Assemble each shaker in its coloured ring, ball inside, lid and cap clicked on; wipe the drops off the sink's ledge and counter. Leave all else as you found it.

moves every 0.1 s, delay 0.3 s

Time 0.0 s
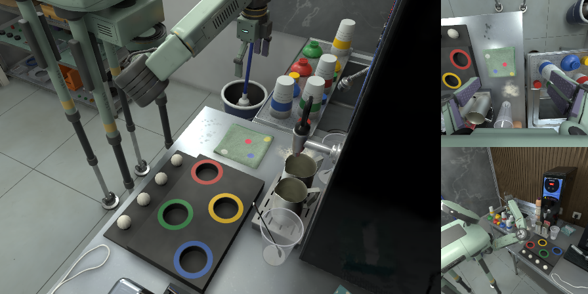C547 R522630452500600500553500585120e456611408

hold
R500497500
R500490500e500491500
R500482500e500482500
R500476500e500477500
R500475500e500477501
R500477500e500478501
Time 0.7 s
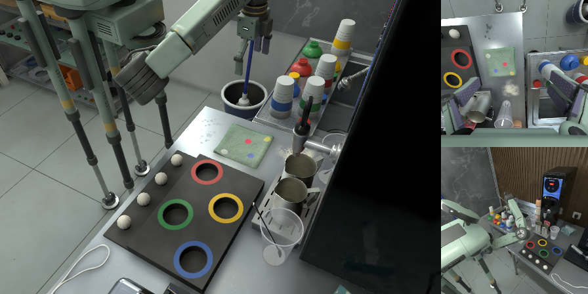C547 R522627452500600500553500585120e456610408

R500483500e500481499
R500491500e499488498
hold
hold
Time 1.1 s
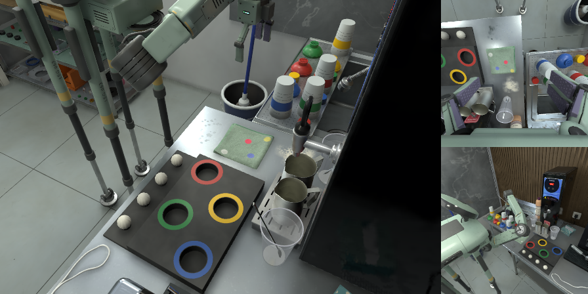C547 R522617452500600500553500585120e456600408

R500500500
hold
hold
B493503499
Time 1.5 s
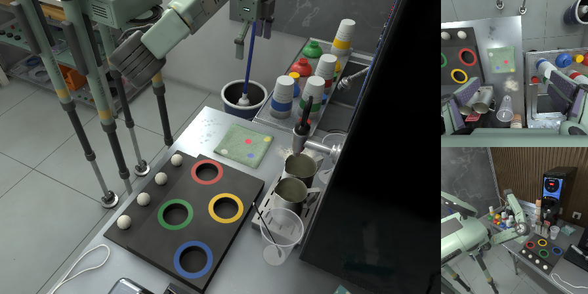C547 R522616452500600500553500585120e456597408

B479508498
B463514497
B453518496
B448520495
B451519495
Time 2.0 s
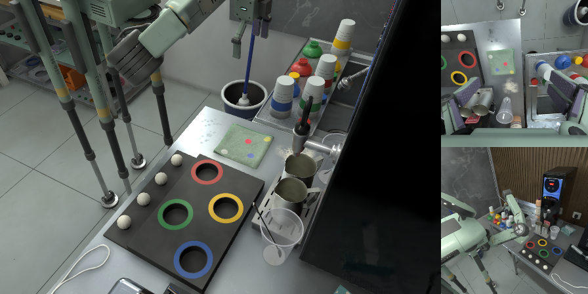C547 R519616456500600500554500584120e454597410

B460515496
B473510498
hold
hold
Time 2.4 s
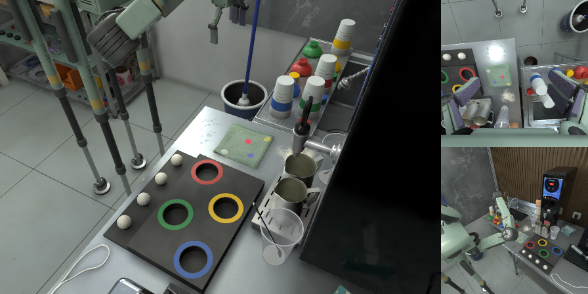C547 R504615473500600500555500584120e439597427

hold
hold
hold
hold
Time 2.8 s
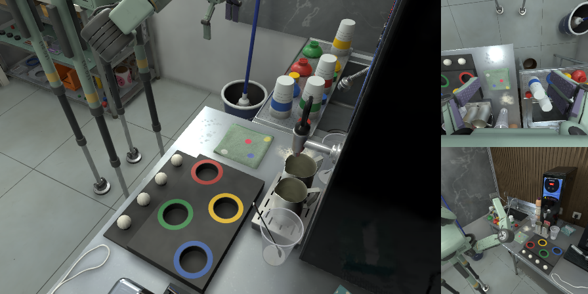C547 R501616476500600500555500584120e434597433

hold
R503503499502503500474e497499500
R506507498505507501500e494496501
R512513496509512502500e492496501
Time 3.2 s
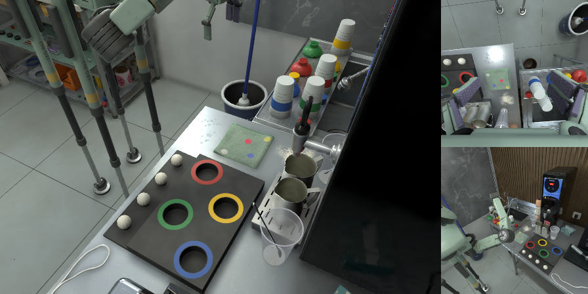C547 R501616476500600500555500584120e434597433

R517517495512517502500e496504498
R520520494514520502500e499513494
R521521494515521502500e501518492
R522522494515521502500e501519492
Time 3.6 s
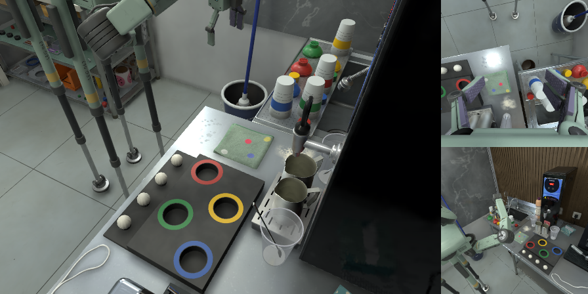C547 R505619475499600509565494576103e432596433

R522522494515521502500
R521521494515521502500
R521521494515522502500
R521521494515521502500
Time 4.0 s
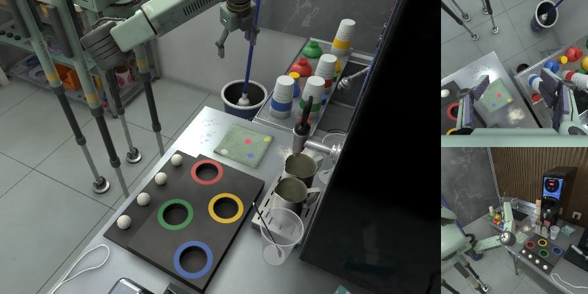C547 R514628473501595530585484550094e433602430

R522521493515522502500
R522521493515522502500
R522521494515522502500e496530494
R522521494515521502500
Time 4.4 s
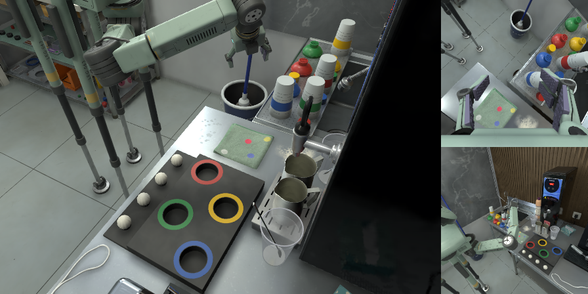C547 R523637470509587549596480518094e433612427

R522522493515521502500
R522521492515522502500
R521521493515521502500
R522521493515521502500
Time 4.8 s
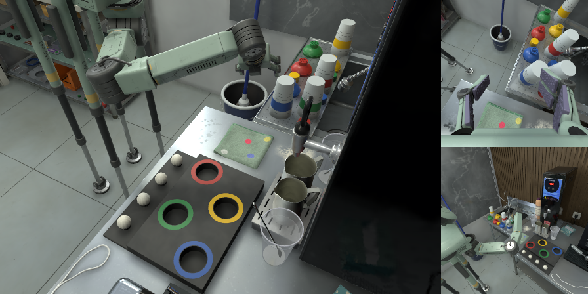C547 R532646468524575562597484483094e431623425

R521521494514520502500
R517521498510515502500
R512520502506509501500
R506512503502504500500
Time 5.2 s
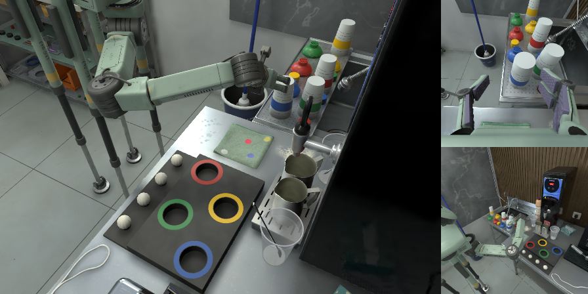C547 R541655465540562567588495452094e428634424

R502504501
hold
hold
hold
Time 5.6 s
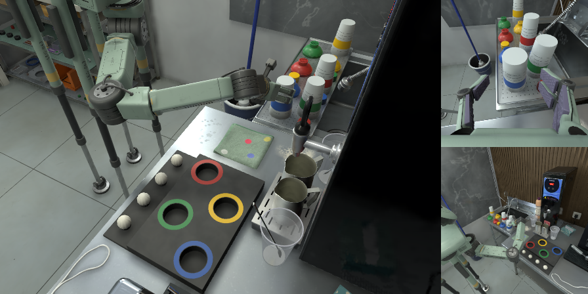C547 R546662465547557567581501442094e427641424

R503503503
R506507508
R511513515
R515517520
R517520523e516505502
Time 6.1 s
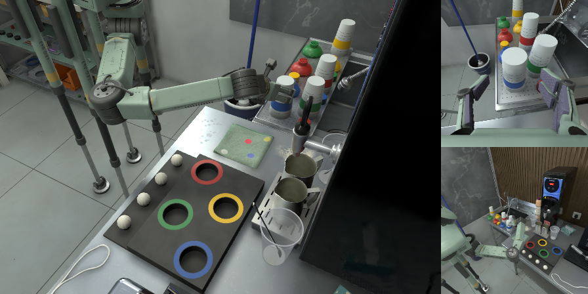C547 R546662466548558566581500442094e428640424

R516520522e515504502
R513515518e513504502
R508509510e506503501
R504503505e501500500
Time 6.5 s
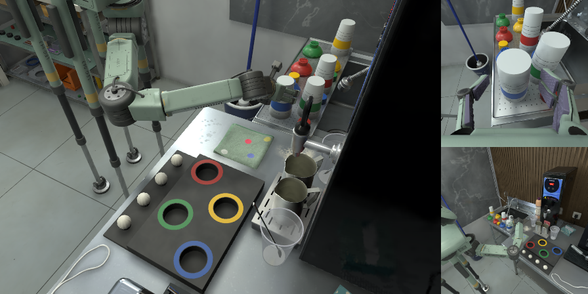C547 R553670474547558567581500442094e433643425

hold
R500500500
R500500499500500500460
R500500500500500500460
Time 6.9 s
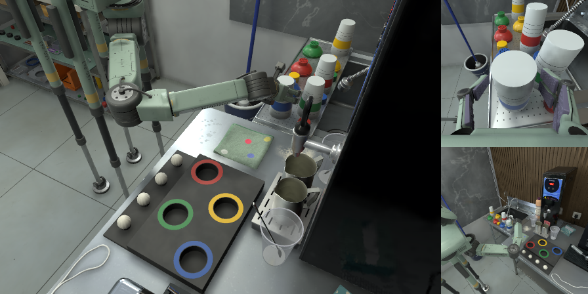C547 R556673478548558566581500442094e437644425

R500500500500500500460
R500500500500500500460
R500500500500500500460
R500500500500500500460
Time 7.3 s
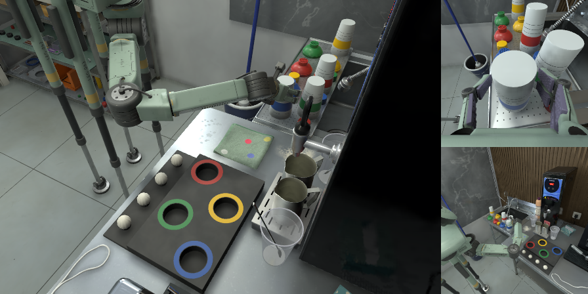C547 R556673478548558566581500442082e437644425

R500500500500500500490
R500500500500500500490
R500500500500500500490
hold
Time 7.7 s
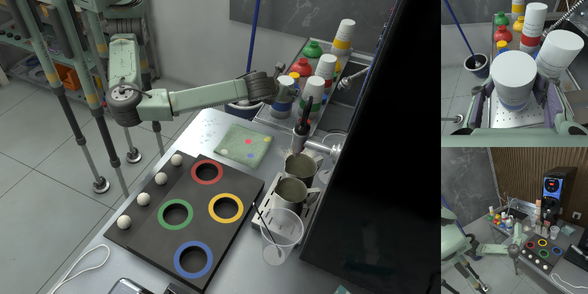C547 R556673478548558566581500442067e437644425

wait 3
R498492498
R496484495498500500500
R492479491493499500500
R488479488487497500500
R486483486482496501500
R485488485479496501500
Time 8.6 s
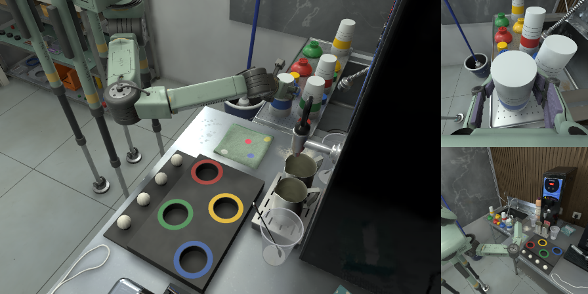C547 R555669477548559565581499442067e436642425

R484491484478496501500
R484492484478495501500
R484492485478495501500
R484494484478495502500
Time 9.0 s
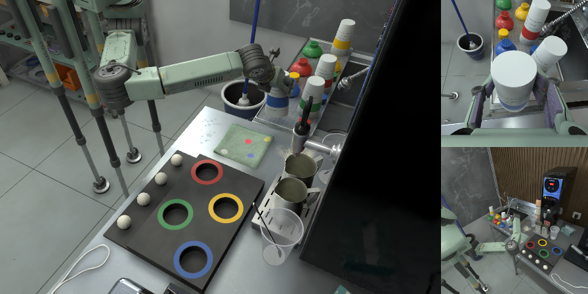C547 R549663471544575550584485448067e433627425

R484496484478495503500
R484497484478495503500
R484500485479495504500e498480506
R483502484479495505500e500496501
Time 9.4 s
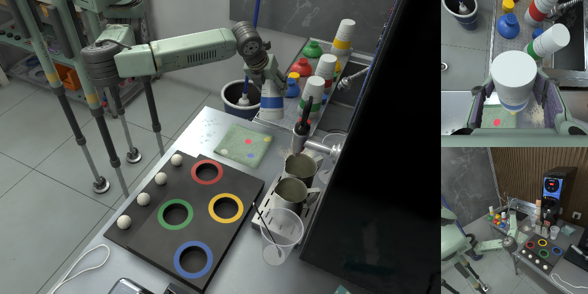C547 R542660464540588527588471462067e429613427

R484504484480495506500e503502499
R485506484480494506500e504501500
R484507485479494508500e506500500
R483510485480494509500e506503499
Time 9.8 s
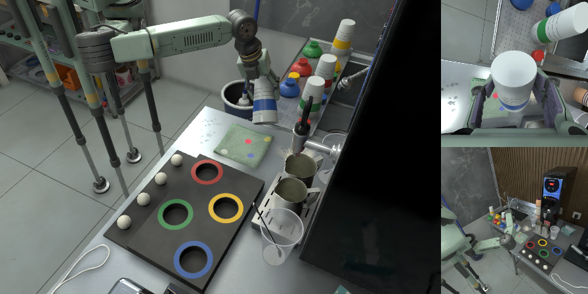C547 R535660457534594502592467478067e428605429

R484512484481494509500e508503500
R484514484480494510500e509499501
R484515485480494510500e510502500
R484515485480494510500e511502500
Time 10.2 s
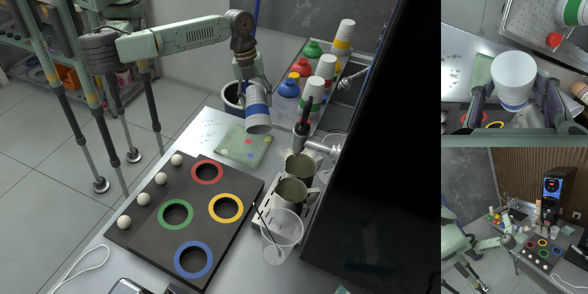C547 R528663451525594477596473495067e430605429

R484516485481495510500e511497502
R484515486482495510500
R487517489485496508500
R492517493490497505500
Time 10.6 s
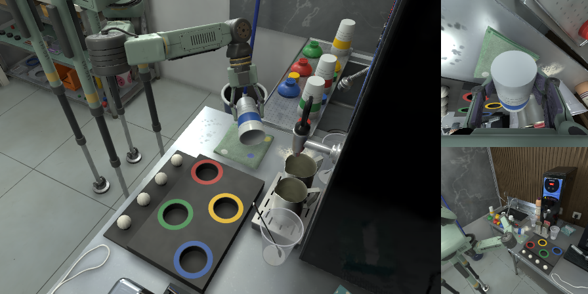C547 R522670444516586452599487510067e433606429

R496512496495499503500
hold
hold
hold
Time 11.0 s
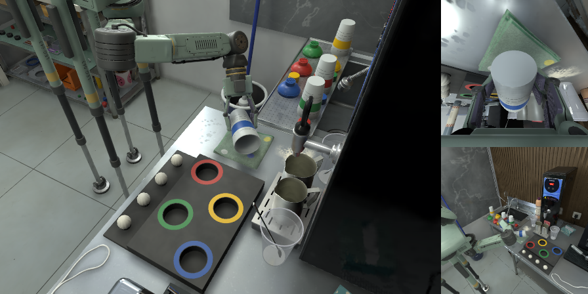C547 R517677440510577437599500516067e438604430

hold
R500503500
R500507500
R500512501
R500515501500499500500
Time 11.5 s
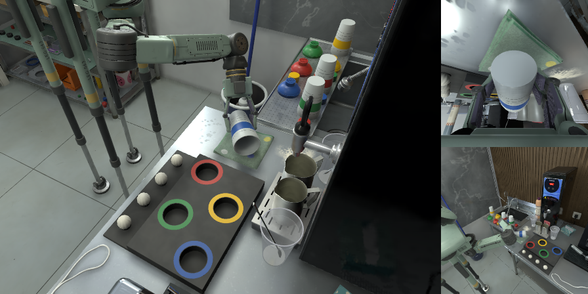C547 R517677440510577437599500516067e438604431

R500513501
R500509501500500500525
hold
R500501500
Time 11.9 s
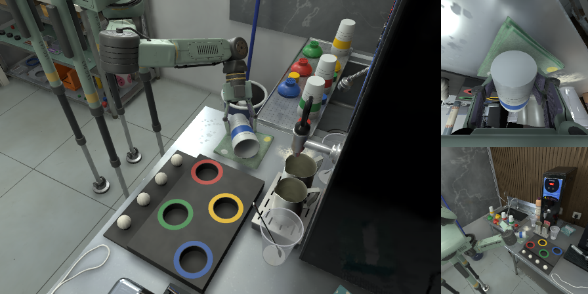C547 R517681440510577437599500516067e440606430

hold
hold
hold
hold
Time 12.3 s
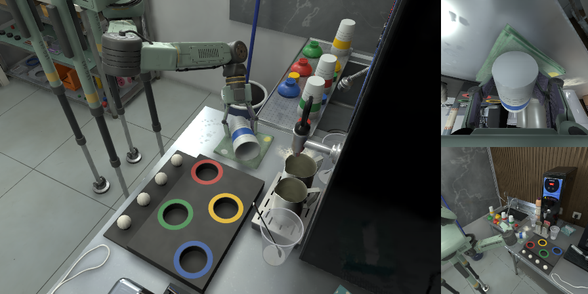C547 R517684440510577437599500516078e440608430

hold
hold
hold
R500499499503500500500
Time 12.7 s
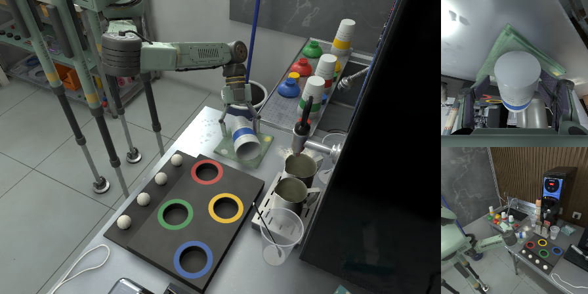C547 R517684440510577437599500516092e440608430

R501499498506500501500
R501499496511500502500
R501498494516500503500
R501497493519500503500
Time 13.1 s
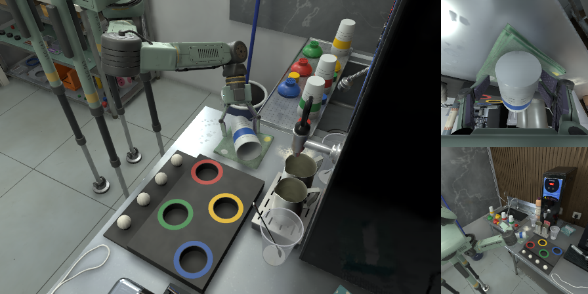C547 R517684440510578438599500516092e440608430

R500497493520500502500
R501497493519500502500
R501497493519500503500
R501498493520500503500e493520495
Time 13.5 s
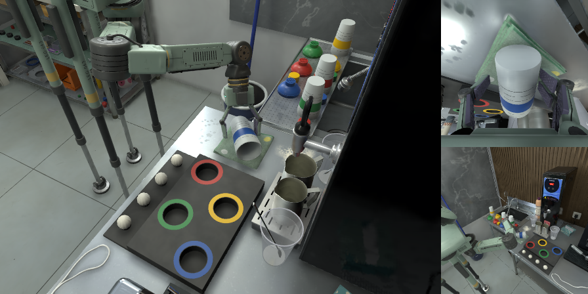C547 R518683438507589455599501516092e433610428

R501499493519500503500
R501500493519500503500
R501499494519500503500
R501500493520501503500
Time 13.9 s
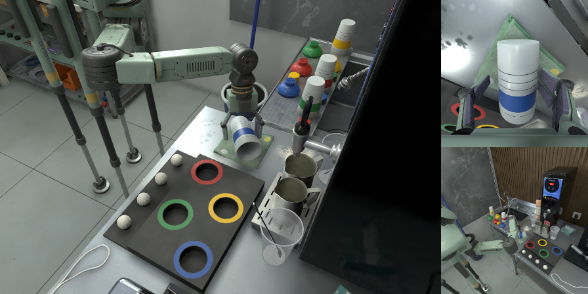C547 R518682435503598482599500516092e428616426

R501501493519500503500
R501501494519500503500
R501501494519500503500
R501502494518500503500
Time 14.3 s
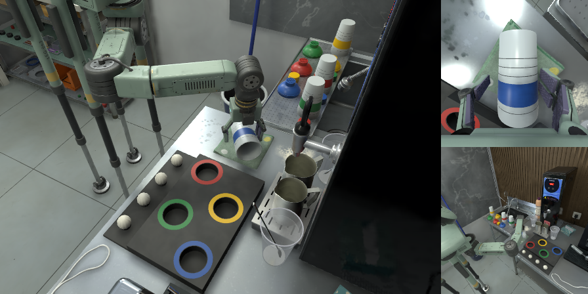C547 R518681432498599511599500516092e429624425

R501502494517500503500
R500501496513500502500
R500500497508500501500
R500500498504500501500
